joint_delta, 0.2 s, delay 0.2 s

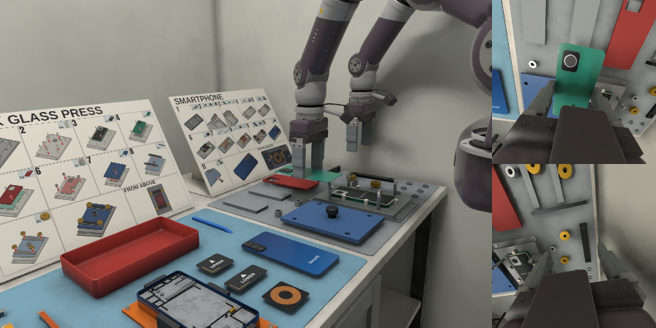R joints 13 25 35 82 0 37 -13, 468 -281 106, 1 0 -100, 1 -100 0, 88. L joints -27 49 3 90 -1 36 28, 478 -20 90, 2 0 -100, 1 -100 0, 71. Torso joints 805. Base. Camera 38 686 322, 65 -72 -25, -75 -66 -4

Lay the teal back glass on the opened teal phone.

L379457532567502449620497 B500500500
